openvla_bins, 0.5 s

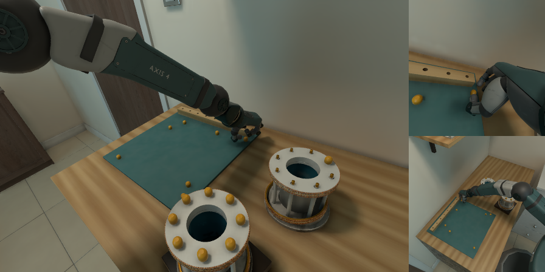R 135 6 676, 7 66 75, 93 -32 20, 14, tips 17 26 106, 17 68 108, 7 43 74. Base. Camera 425, -13 -81 -57

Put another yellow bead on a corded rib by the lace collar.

131 134 133 128 128 128 18 128 133 128 128 123 128 128 128 128 128 128 128
